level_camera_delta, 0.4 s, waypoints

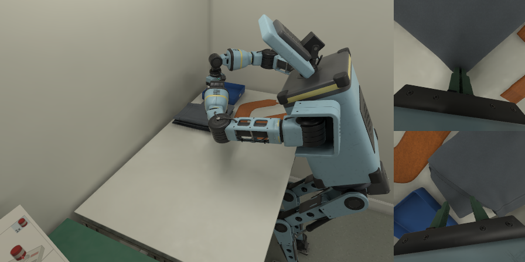R 95 729 1513, 1 100 -1, -75 1 -66, 49. L 82 776 1249, -2 100 -1, 100 2 8, 3. Base. Camera 839, -1 55 84, 100 2 0

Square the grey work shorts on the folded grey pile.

L500511500500500500503 B500500500
